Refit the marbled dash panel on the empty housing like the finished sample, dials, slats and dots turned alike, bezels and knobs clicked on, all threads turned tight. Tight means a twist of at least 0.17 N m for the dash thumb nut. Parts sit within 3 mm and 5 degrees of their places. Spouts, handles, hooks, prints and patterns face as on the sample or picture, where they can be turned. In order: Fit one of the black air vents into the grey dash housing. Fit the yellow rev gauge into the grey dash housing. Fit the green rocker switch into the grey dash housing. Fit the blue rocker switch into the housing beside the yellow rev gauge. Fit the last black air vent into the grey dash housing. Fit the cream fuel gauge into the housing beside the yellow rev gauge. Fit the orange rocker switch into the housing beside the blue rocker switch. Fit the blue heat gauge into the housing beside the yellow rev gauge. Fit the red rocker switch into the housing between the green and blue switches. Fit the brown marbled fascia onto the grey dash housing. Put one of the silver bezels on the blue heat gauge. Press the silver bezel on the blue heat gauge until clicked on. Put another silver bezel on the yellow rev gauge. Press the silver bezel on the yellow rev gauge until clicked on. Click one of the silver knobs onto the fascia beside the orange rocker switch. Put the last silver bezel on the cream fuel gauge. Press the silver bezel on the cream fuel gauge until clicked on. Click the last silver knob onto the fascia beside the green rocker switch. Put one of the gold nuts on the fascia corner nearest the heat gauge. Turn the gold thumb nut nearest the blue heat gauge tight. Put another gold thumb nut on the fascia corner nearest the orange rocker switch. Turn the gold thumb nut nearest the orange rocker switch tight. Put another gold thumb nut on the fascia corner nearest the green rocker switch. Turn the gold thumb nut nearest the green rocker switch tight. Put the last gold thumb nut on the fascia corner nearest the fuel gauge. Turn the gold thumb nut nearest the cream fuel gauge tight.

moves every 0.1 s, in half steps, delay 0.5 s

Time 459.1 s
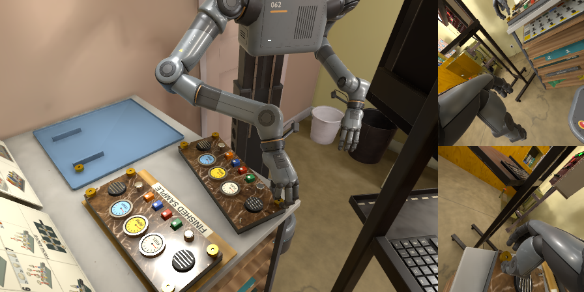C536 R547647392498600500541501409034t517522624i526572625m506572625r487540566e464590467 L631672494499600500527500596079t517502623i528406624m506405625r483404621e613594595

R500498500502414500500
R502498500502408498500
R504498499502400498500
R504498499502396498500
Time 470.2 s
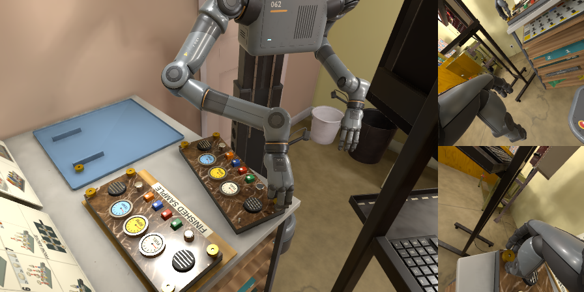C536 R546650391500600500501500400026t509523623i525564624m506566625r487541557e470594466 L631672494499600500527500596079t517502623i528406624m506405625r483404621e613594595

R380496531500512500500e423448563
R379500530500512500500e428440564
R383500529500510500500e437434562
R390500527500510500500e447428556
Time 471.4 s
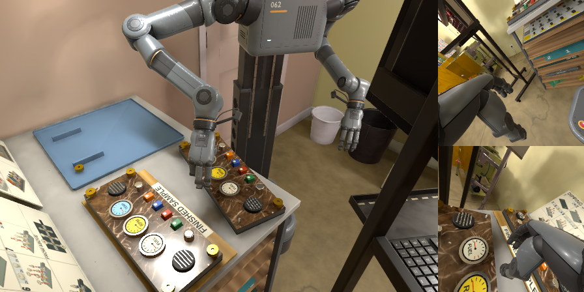C536 R491641404500600500483500401045t516516623i526577625m506577625r487540566e437564492 L631672494499600500527500596079t517502623i528406624m506405625r483404621e613594595

R435502516500508500500
R431500517500508500500
R422500520500508500500
R409500523502508502500e497502552
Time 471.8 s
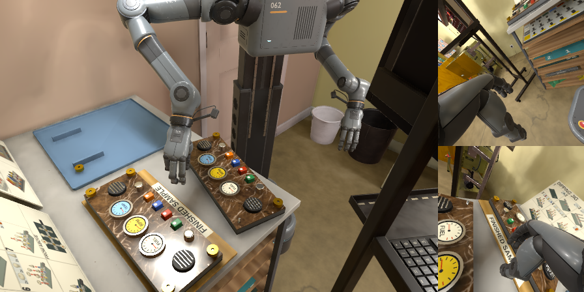C536 R475641408500600500478500402045t516516623i526577625m506577625r487540566e434551499 L631672494499600500527500596079t517502623i528406624m506405625r483404621e613594595

R394500526502510502500e497524567
R383500529500512500500e502544576
R376500532500512500500e506546573
R376500534500512502500e511550562
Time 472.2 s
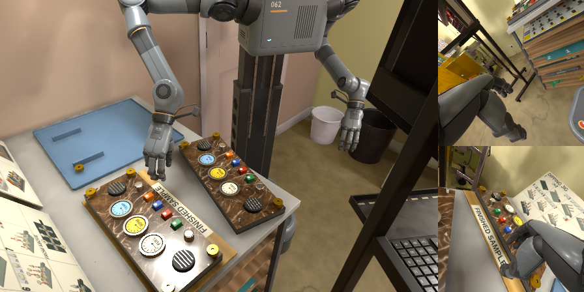C536 R461641412500600500473500404045t516516623i526577625m506577625r487540566e433544504 L631672494499600500527500596079t517502623i528406624m506405625r483404621e613594595

R376500532500512502500e513546552
R379500530500512500500e513546534
R379502530502512500500e512538521
R382508531502512502500e504520501
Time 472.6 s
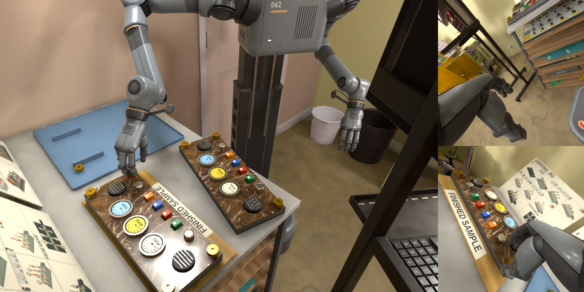C536 R439641417500600500466500406045t516516623i526577625m506577625r487540566e433548518 L632672494499600500527500596079t517502623i528406624m506405625r483404621e613594595

R405518524500508502500e499508487
R431528515500506502500
R463530508
R485528505
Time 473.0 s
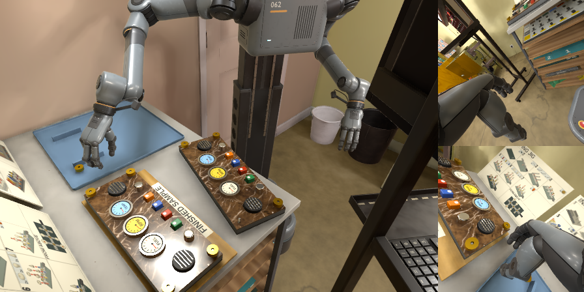C536 R412641424500600500458500409045t516516623i526577625m506577625r487540566e435558529 L631672494499600500527500596079t517502623i528406624m506405625r483404621e613594595

R496522501
R500514500
R502508500
hold
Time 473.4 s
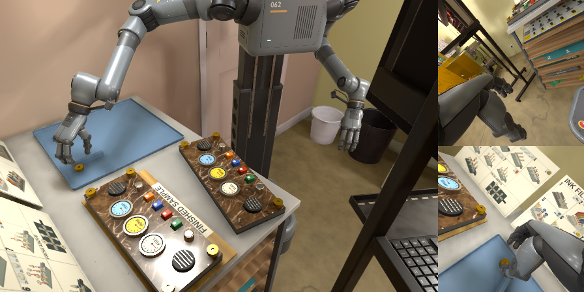C536 R391645430500600500452500412045t516516623i526577625m506577625r487540566e436561527 L631672494499600500527500596079t517502623i528406624m506405625r483404621e613594595

hold
R500500500
hold
hold
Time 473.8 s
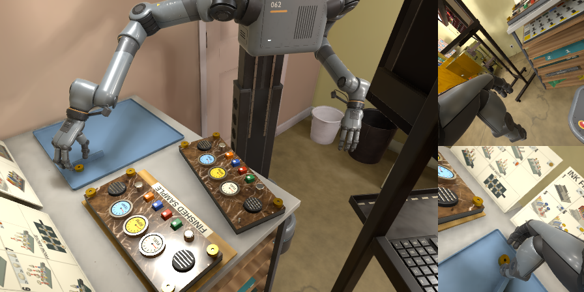C536 R389650430500600500451500413045t516516623i526577625m506577625r487540566e436564525 L631672494499600500527500596079t517502623i528406624m506405625r483404621e613594595

R496506507498502502500t500505500i499494500m500495500
R493516513496502501500
R494528509498500502500t500505500i499494500m500494500
R498534502t500504500i499494500m500494500
R500528498t500504500i499494500m500494500
R500518500t500504500i499493500m500494500
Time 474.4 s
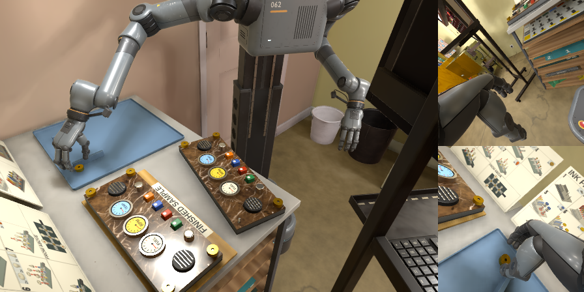C536 R389650430499600500451500413044t516516623i526577625m506577625r487540566e436564525 L631672494499600500527500596079t517502623i528406624m506405625r483404621e613594595

R502508500t500504500i499493500m500494500
Rt500504500i499493500m500494500
Rt501500500i500498499m500494500
Rt501503499i500495498m500498499
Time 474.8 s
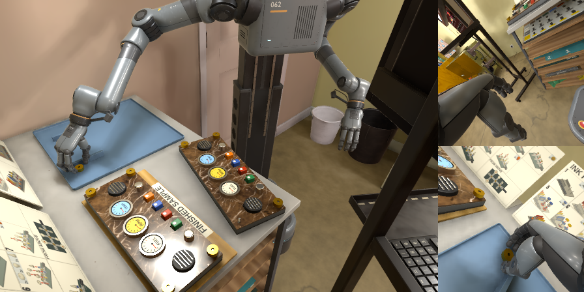C536 R388656432499600498451498413030t517522624i525568625m506569625r487540566e437569525 L631672494499600500527500596079t517502623i528406624m506405625r483404621e613594595

Rt501512497i499493497m500496497r500500498
Rt502520495i499490497m500494496r500500497
Rt502522494i499489497m500493497
R498502500r500500497
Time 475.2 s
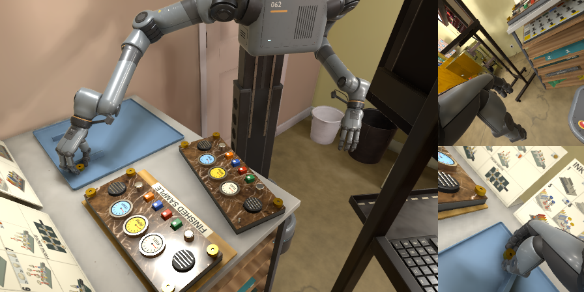C536 R388658432498600498451498413022t516524624i525562626m506563625r487540566e438570525 L632672494499600500527500596079t517502623i528406624m506405625r483404621e613594595

Rm500493497r500500497
Ri499488496
Rr500500497
hold
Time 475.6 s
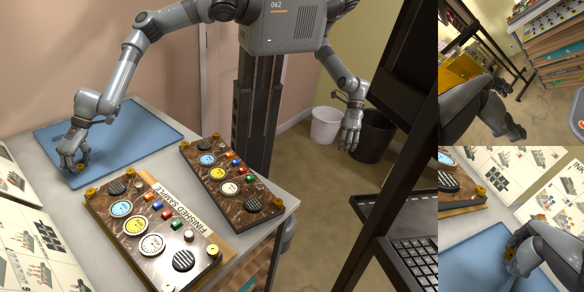C536 R388658432498600499451498413020t516525623i525561625m506561624r487540564e438570525 L632672494499600500527500596079t517502623i528406624m506405625r483404621e613594595

R500498500
R500492500r500501498
R500480500
R500468500
R507452497500498500500r500501499
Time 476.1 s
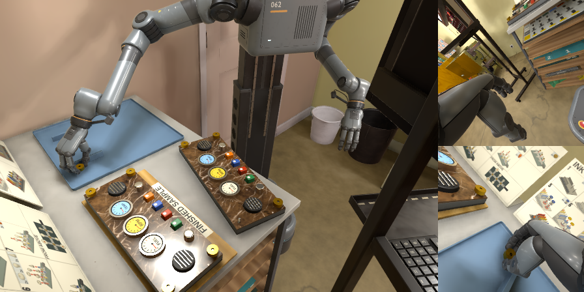C536 R388658432498600498451498413019t516526623i525562625m506561624r487540560e438570525 L631672494499600500527500596079t517502623i528406624m506405625r483404621e613594595

R516438493500496500500
R550444478500486500500
R584460465500476500500e494466507
R605478454500470500500
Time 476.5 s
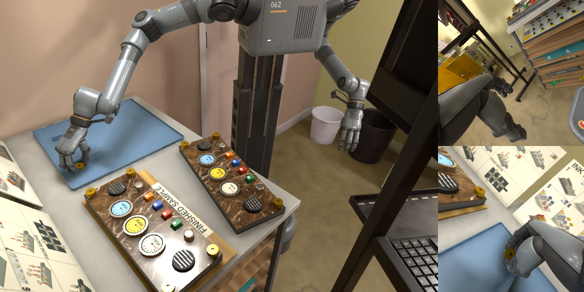C536 R388656432498600498451498413019t516526623i525562625m506561624r487541558e437569526 L631672494499600500527500596079t517502623i528406624m506405625r483404621e613594595

R613494451500468500500
R615500452500466500500
R615500454500466500500
R613500453502468500500
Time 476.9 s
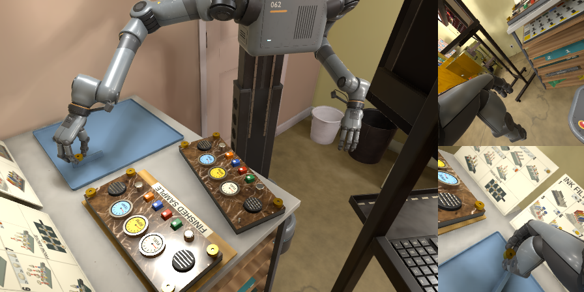C536 R393645430498600498455498411019t516526623i525562625m506561624r487542557e436562529 L631672494499600500527500596079t517502623i528406624m506405625r483404621e613594595

R613500451502468500500
R615500452500466498500
R615500452500466498500
R610498455500468498500
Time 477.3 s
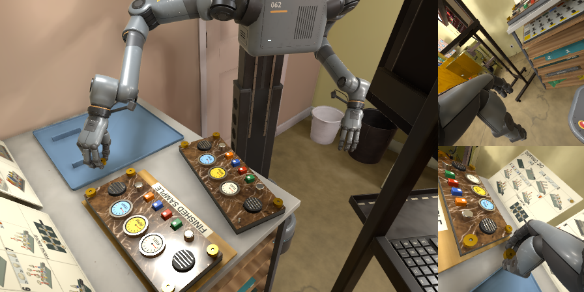C536 R416642420498600498477497403019t516526623i525562625m506561624r487542557e435560526 L631672494499600500527500596079t517502623i528406624m506405625r483404621e613594595

R604498457500470500500
R593500461500474500500
R586498464500476498500
R581498467500478498500
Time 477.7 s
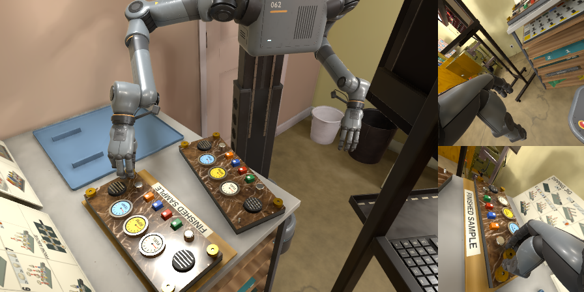C536 R441642410498600498502499400019t516526623i525562625m506561624r487542557e434561518 L631672494499600500527500596079t517502623i528406624m506405625r483404621e613594595

R577498468500478500500
R576500470500478500500
R576500470500478498500
R577500468500478498500
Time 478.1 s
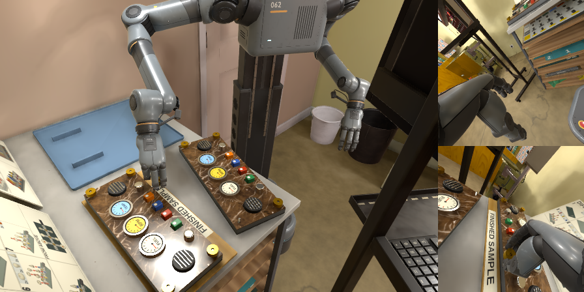C536 R463642400498600499524499403019t516526623i525562625m506561624r487542557e435562505 L631672494499600500527500596079t517502623i528406624m506405625r483404621e613594595

R579498466500476500500
R584498465500476500500
R586498464500476498500
R583500467500478498500
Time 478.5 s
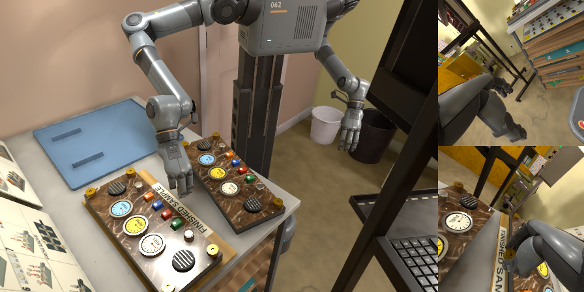C536 R480642393499600499540500408019t516526623i525562625m506561624r487542557e437566494 L631672494499600500527500596079t517502623i528406624m506405625r483404621e613594595

R576500470500478500500
R565502475500482500500
R552504479500486500500
R534510487500490500500
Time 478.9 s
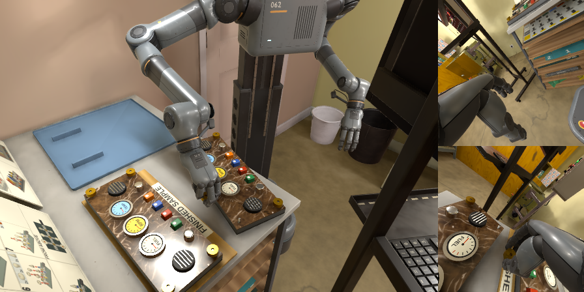C536 R497642386499600499555500417019t516526623i525562625m506561624r487542557e443573483 L631672494499600500527500596079t517502623i528406624m506405625r483404621e613594595

R518514492
R507512497500498498500
hold
hold
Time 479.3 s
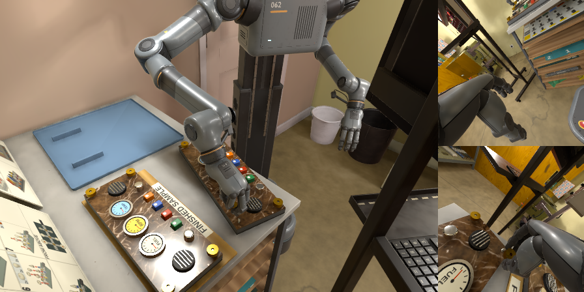C536 R514643379499600500568500427019t516526623i525562625m506561624r487542557e451578472 L632672494499600500527500596079t517502623i528406624m506405625r483404621e613594595

hold
R500500500
hold
hold
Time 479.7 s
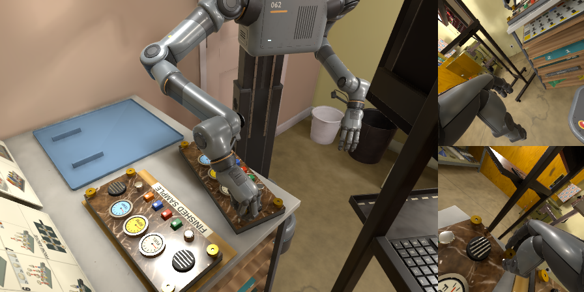C536 R519645377500600500571500430019t516526623i525562625m506561624r487542557e455581468 L631672494499600500527500596079t517502623i528406624m506405625r483404621e613594595

hold
R492502498498500500500
R489504495497500497500
R491506496
R497508497
R500510500
R502508500
